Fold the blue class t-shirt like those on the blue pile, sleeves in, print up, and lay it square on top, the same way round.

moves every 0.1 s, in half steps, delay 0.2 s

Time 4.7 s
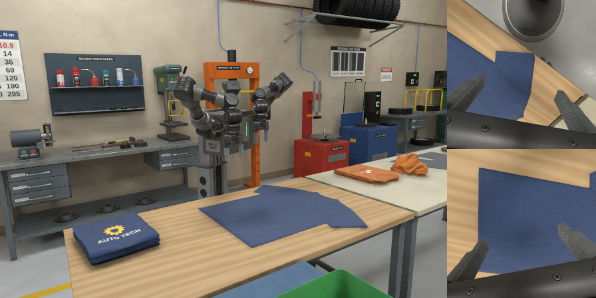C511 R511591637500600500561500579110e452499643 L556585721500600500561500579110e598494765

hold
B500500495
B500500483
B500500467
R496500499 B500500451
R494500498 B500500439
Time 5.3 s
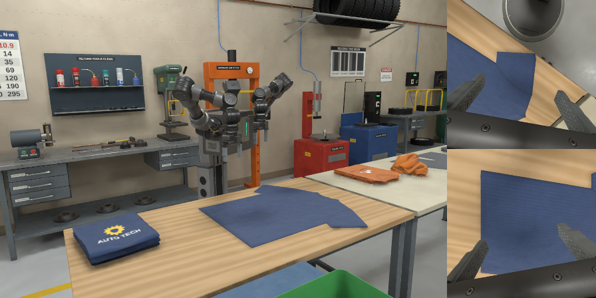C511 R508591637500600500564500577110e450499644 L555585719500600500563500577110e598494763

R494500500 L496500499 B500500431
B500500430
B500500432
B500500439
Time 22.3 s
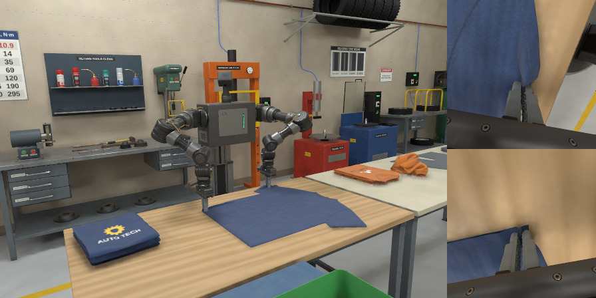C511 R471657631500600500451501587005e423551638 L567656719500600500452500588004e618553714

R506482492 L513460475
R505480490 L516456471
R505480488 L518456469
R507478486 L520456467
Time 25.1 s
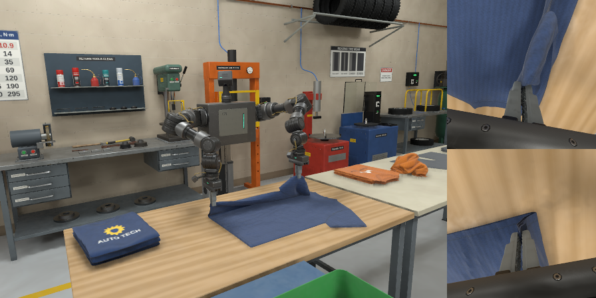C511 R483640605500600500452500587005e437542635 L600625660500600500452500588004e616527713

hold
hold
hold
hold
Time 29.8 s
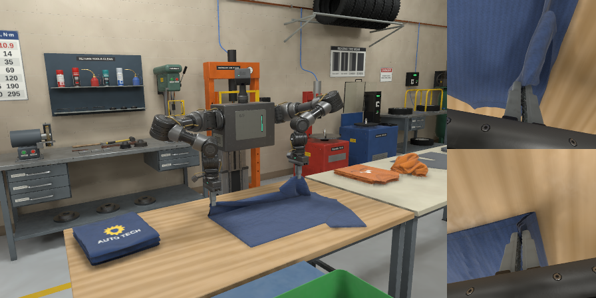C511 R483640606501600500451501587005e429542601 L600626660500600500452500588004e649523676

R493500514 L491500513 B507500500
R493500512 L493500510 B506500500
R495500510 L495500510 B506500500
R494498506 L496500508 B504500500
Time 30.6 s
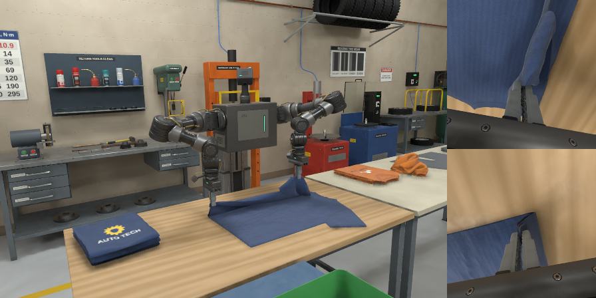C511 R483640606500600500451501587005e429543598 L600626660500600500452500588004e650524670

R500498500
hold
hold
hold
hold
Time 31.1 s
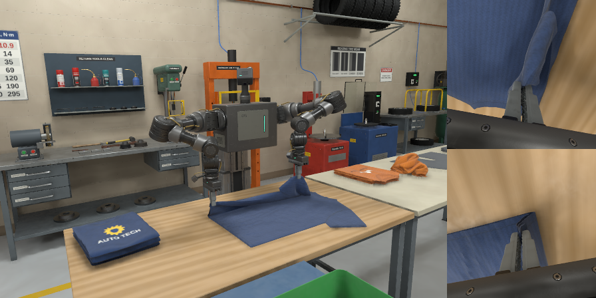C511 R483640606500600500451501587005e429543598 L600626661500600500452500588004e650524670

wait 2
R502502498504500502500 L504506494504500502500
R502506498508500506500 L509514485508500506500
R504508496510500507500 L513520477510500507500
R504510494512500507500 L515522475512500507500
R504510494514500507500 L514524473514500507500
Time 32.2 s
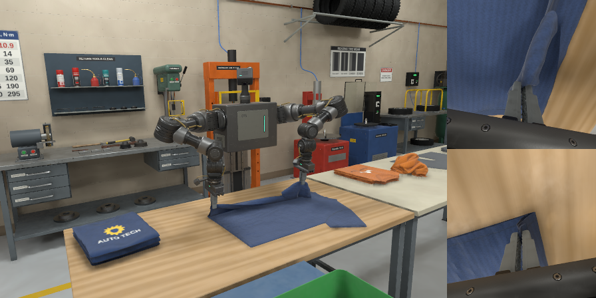C511 R484643605492599514452484586005e436543594 L603632653492599514452483586004e653530671

R502512498519500511500 L515530475519500511500
R500514500519500511500 L513528477519500511500
R500514500519500509500 L513528477517500509500
R500512500517500509500 L511528477517500509500
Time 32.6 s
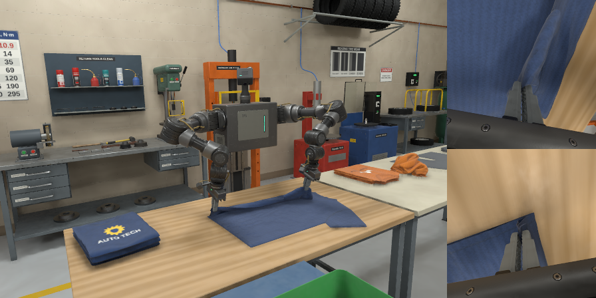C511 R484645604485595527454469583005e443545591 L607638648485595527454469583004e651536669

R500512502517500509500 L509528481517500509500
R500512502517500509500 L509526483517500509500
R500510502515500509500 L509524485516500507500
R500510502515500509500 L509522487514500507500
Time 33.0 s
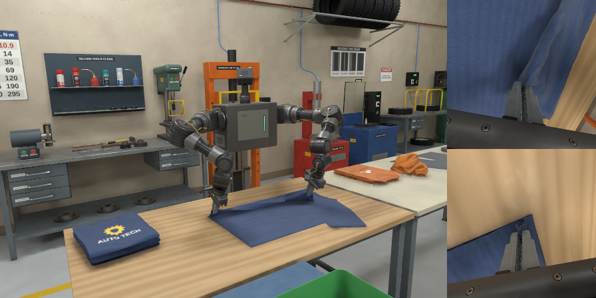C511 R484648604479590539457456579005e451548588 L609644644478590538457456579004e646543664

R500510502512500507500 L507522490512500507500
R502508502510500505500 L506518492510500505500
R500506502508500506500 L504514494508500504500e467532484
R500504502506500504500 L502508496506500502500e477526491
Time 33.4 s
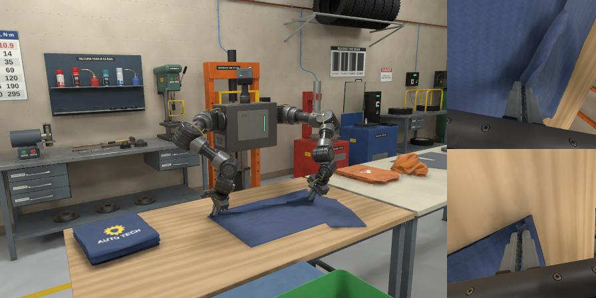C511 R484650604474584547459446574005e458551587 L610649641474584547459446574004e637549659

Re512498497 Le488510497
L500500500500500500500
hold
hold
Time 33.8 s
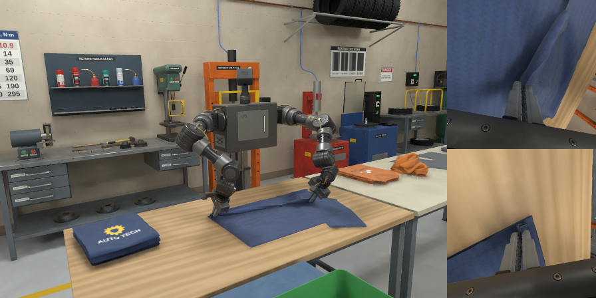C511 R484651605473582550460443572005e461552586 L611650640472582550460443571004e632554657

hold
hold
hold
hold
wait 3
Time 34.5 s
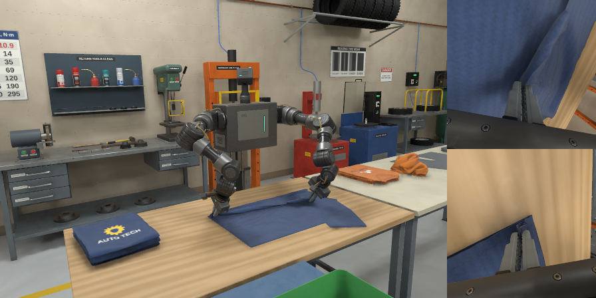C511 R484651605473582550460443572005e462552586 L611650640472582550460443572004e633553657

hold
R498500502 L498498504
R496500506 L495498510
R494498508 L493496514
R495498510 L491496517
R495500510 L491494517
R495500510 L491494517
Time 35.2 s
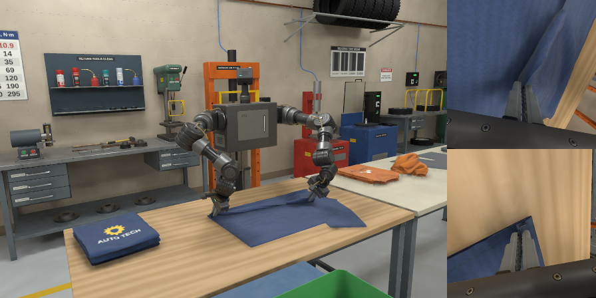C511 R484651606473582550460443572005e461552586 L610650642472582550460443572004e635553658

R495500510 L491494517
R495500510 L491496517
R495500510 L491496515
R496498506 L495498512
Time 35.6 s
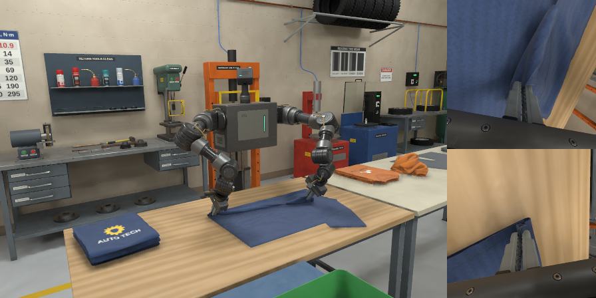C511 R483651608473582550460443572005e459552587 L608649645472582550460443572004e638551660

R498500504
L498500504
hold
hold
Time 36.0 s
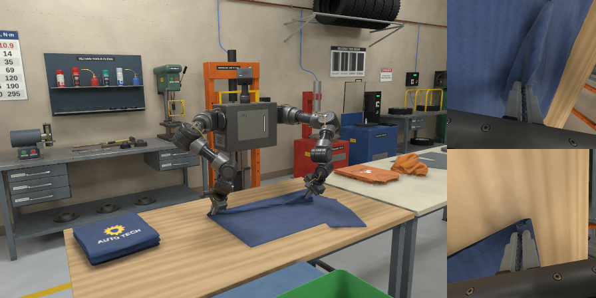C511 R482651609473582550460443572005e458552587 L607648648472582550460443572004e640551661

R500498500
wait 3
R500498500
hold
hold
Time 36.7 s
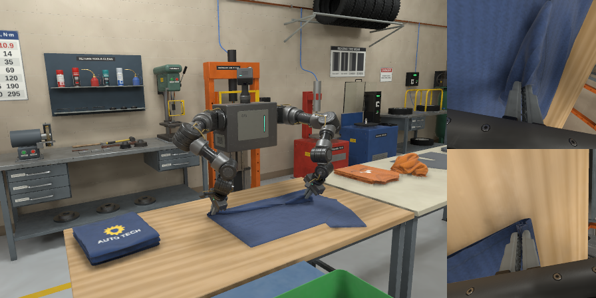C511 R482651609473582550460443572005e458552587 L607648648472582550460443572004e640551661

hold
R506502494498500500500 L507504488
R509502487496500498500 L513508475496500498500
R511502485494500496500 L516510471494500496500
R509502485492500494513 L516510473492500494514
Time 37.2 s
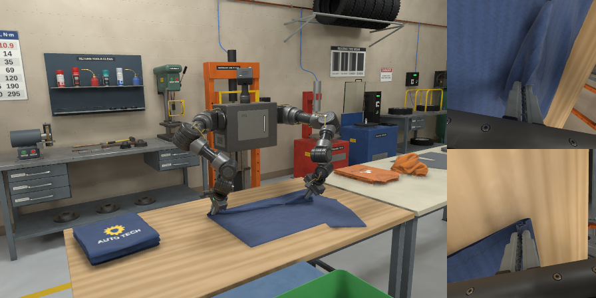C511 R482650609473582550460443572005e458552587 L607649647472582550460443572004e640551661

R507500488488500493500 L513508479488500493500
R505500490481500489527 L507504488481500489528
R504500492477500487500 L506502492475500487500
R504500494475500485511 L506502492473500486520
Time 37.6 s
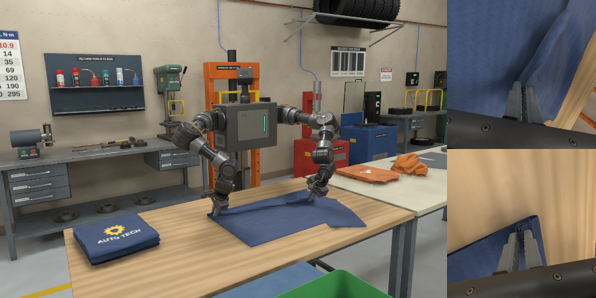C511 R484651606475586545458449575017e457551587 L610651641475586545458449575008e638551660

R507500490473500486500 L507502488473500486500
R511502481473500486505 L509502483475500485506
R513504475475500485500 L513504477475500487500
R516504471475500485500 L516504471475500487500
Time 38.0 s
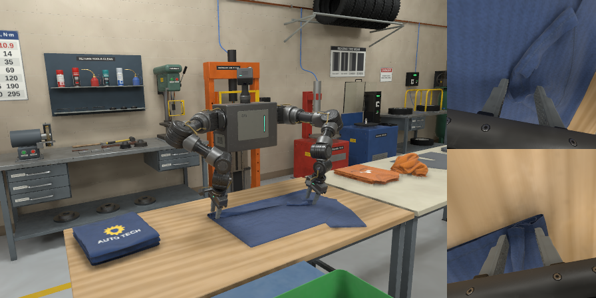C511 R485651604484594529454467583043e448549589 L611651639484594529454467583042e645548664

R520504465475500487500 L520504465475500487500
R522502461477500489500e492494502 L522502461477500487500
R523502457479500489500 L524502459479500487500
R523500457483500491500 L525500456481500489500
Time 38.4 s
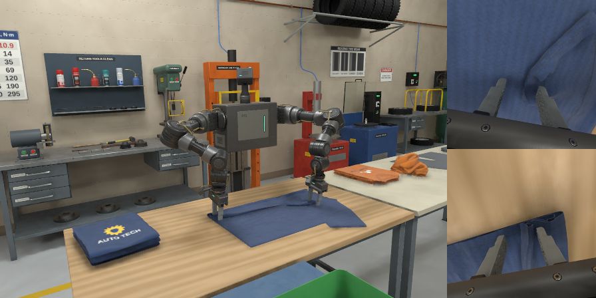C511 R488652598493599512452486587048e443549591 L614652633493599512452486587048e648546666

R524500459490500495500 L523500457
R524498459 L523498457
R524494459 L524494459
R525488456 L526488458
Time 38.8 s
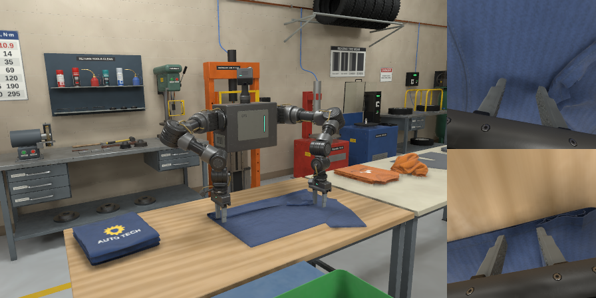C511 R493652589500600500452499587048e443548591 L619652625500600500452500587048e647546665

R527472452 L523474457
R529458448 L522460459
R531446444e531462490 L522446463
R531446446 L518446469
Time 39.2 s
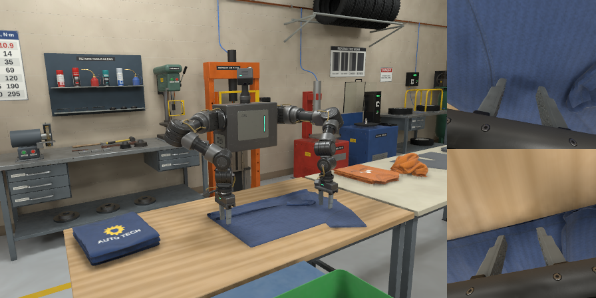C511 R498649580500600500452500587048e448547589 L624650616500600500452500588048e644545663

R522460463 L511462479
R509484485
hold
hold
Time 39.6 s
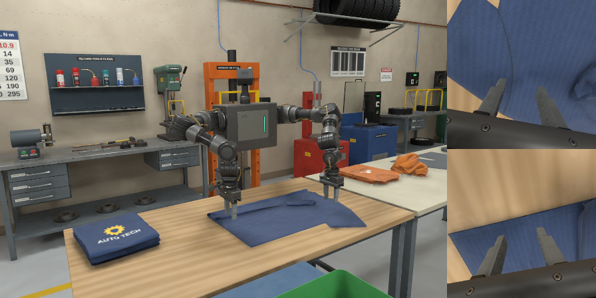C511 R504639570500600500452500587048e454540588 L628640609500600500452500588048e642539662

R500500500
L496500506500496500500
L491500515500490500500
L483500523500482500503
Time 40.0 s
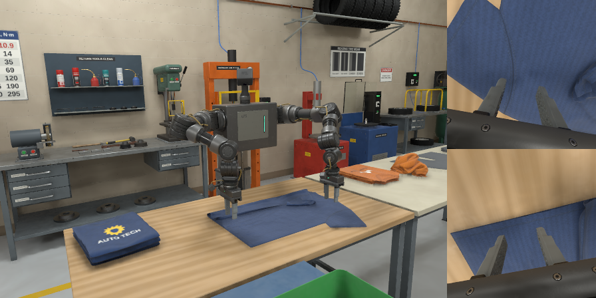C511 R504639569500600500452500587048e454540588 L628640609500600500452500588048e642539662

L478500527500478500500
L476500531500476500500
L476500533500474500500
L474500534500472500500
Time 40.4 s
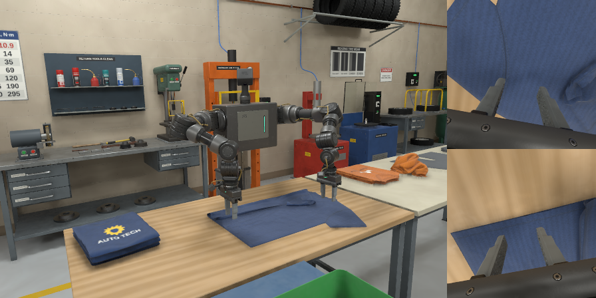C511 R504639569500600500451500587048e454540588 L625640613500600500443500582051e644539663

L472502536500472500500
L470502538500470500504
L470500538500468500500
L470500538500466500500
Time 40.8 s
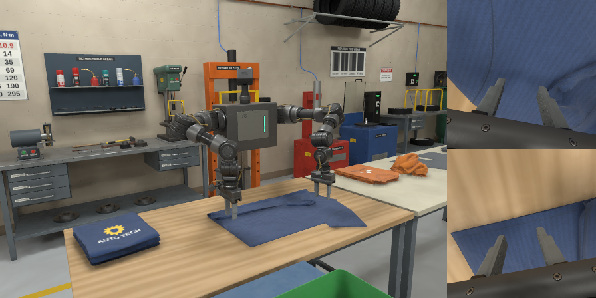C511 R504639569500600500452500587048e454540588 L619640620500600500428500569051e648540666

L470502540500464500500
L470502540500464502505
L470502540500464502500
L470502538500464500500
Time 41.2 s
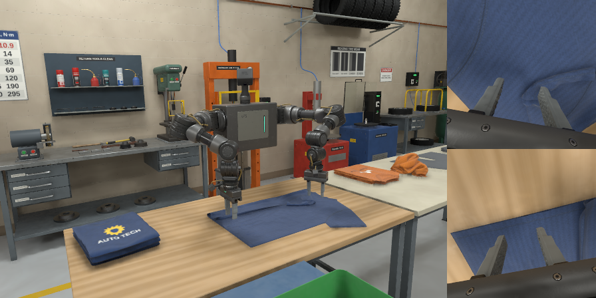C511 R504639569500600500452500587048e454540588 L613640628500600500413501550055e650542667

L472504538502464500500
L472504538502464500503
L472504538500464500500
L472506538500464500500
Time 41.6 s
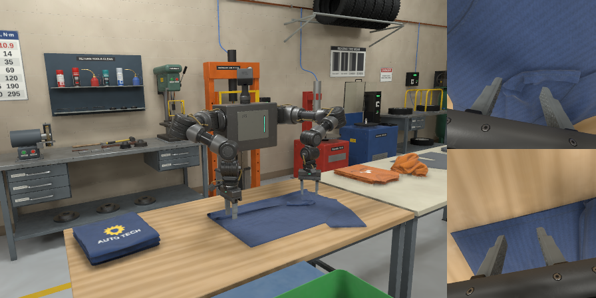C511 R504639569500600500452500587048e454540588 L607641636500600500404500527060e651545668

L472510540500466500500
L474516538500468500500
L476518533500468500500
L482520527502470500500
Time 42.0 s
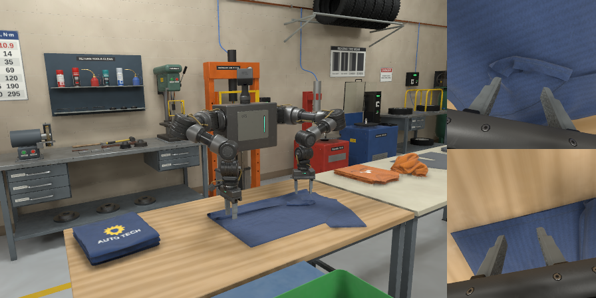C511 R504639569500600500452500587048e454540588 L602642644500600500400500501063e651548668

L485520519502472502500e492508494
L491520513500480500500e490500493
L494522508500490500500e490500493
L496524506e492506494
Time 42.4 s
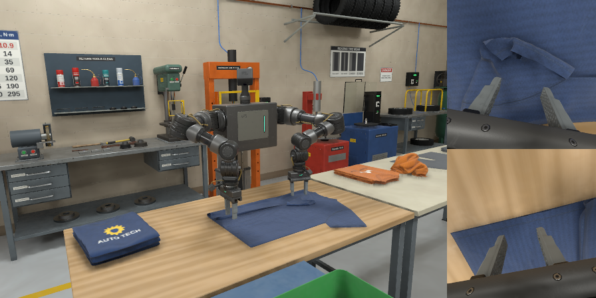C511 R504639569500600500452500587048e454540588 L598646649500600500402500480063e649552667

L498524502
L498522502
L498522502
L500516502
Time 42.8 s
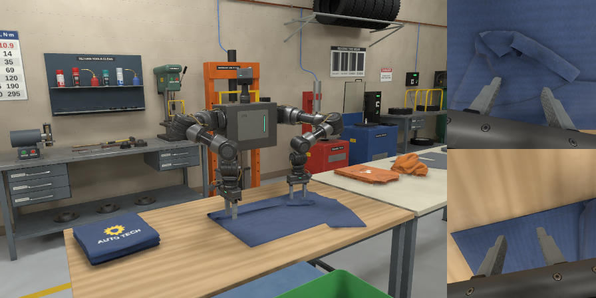C511 R504639569500600500451500587048e454540587 L597651650500600500403500476063e648553666

hold
hold
hold
L503500488
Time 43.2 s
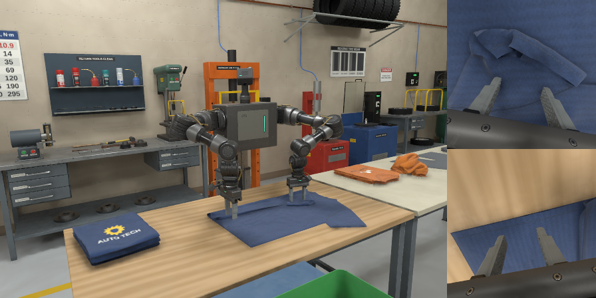C511 R504639569500600500452500587048e454540588 L597654651500600500403500476063e647555666

L507500476
L508500471
L508500473
L508500473
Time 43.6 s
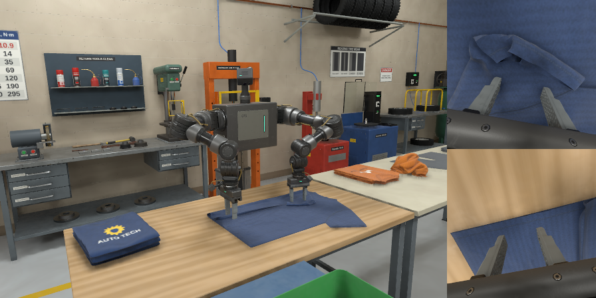C511 R504639569500600500452500587048e454540588 L597654648500600500403500476063e647555666

L508498471
L508498473
L510500473
L510502473
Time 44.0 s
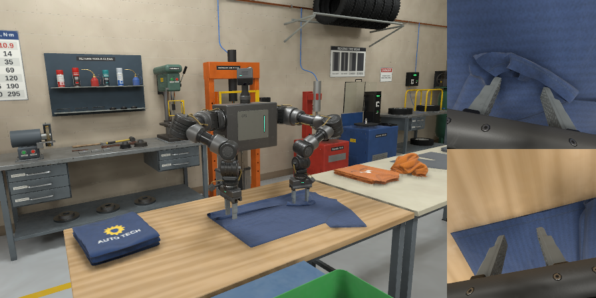C511 R504639569500600500452500587048e454540588 L599654643500600500403500476063e646555665

L508500473
L508500473
L508500473
L509500475
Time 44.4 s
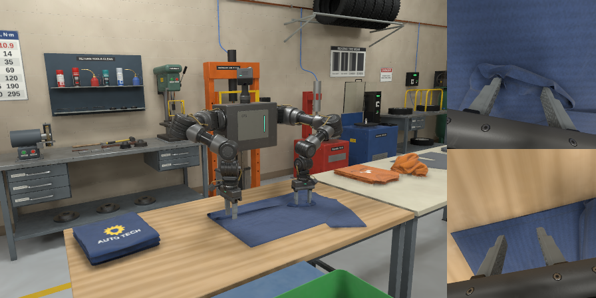C511 R504639569500600500452500587048e454540588 L601654637500600501403500476063e645555665

L509500475
L508500473
L508500473
L510500473
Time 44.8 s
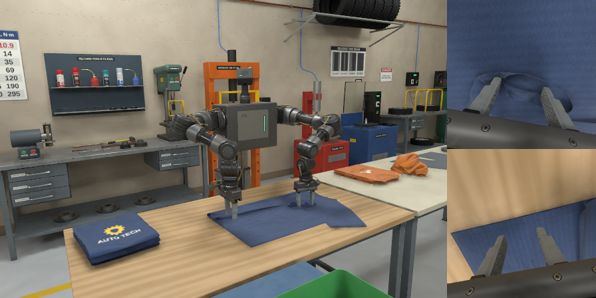C511 R504639569500600500452500587048e454540588 L603654632500600500403500476063e644554664

L510500473
L508500473
L508500473
L510500473
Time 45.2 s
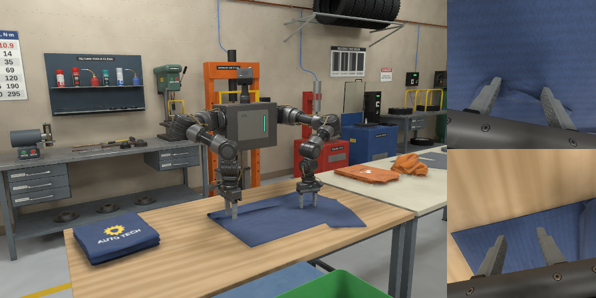C511 R504639569500600500452500587048e454540587 L604654626500600501403500476063e642554662

L510500471
L512500471
L512498473
L513494475
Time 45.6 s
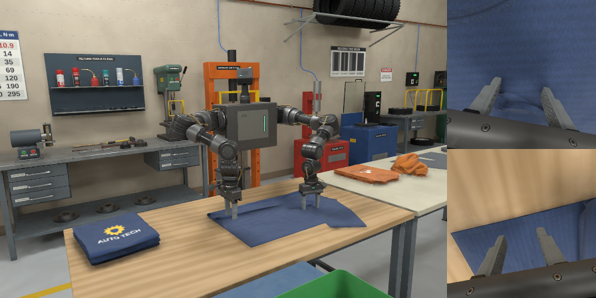C511 R504639569500600500452500587048e454540587 L606654621500600500403500476063e640554661

L513488475
L515478475
L515468477
L515462477
